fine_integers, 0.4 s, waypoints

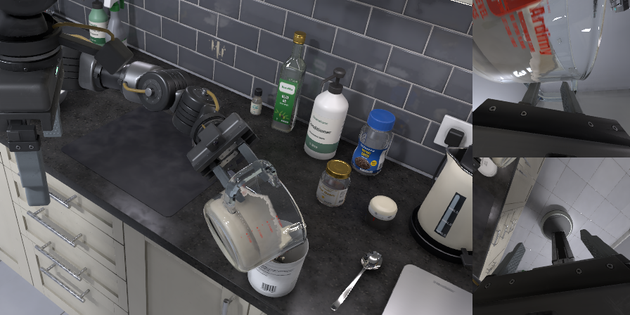R 388 7 1340, 0 0 -100, 0 -100 0, 110. L 655 106 1201, 28 -96 -2, 73 20 65, 39. Camera 488 -435 1679, 20 77 -61, 98 -18 10
38787,681,133956,31409,28,-11,11000,65457,10571,120145,13504,8807,-4487,3912

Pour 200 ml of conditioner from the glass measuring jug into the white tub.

38630,685,134007,31411,27,10,11000,65335,10573,120446,13440,8745,-4485,7897
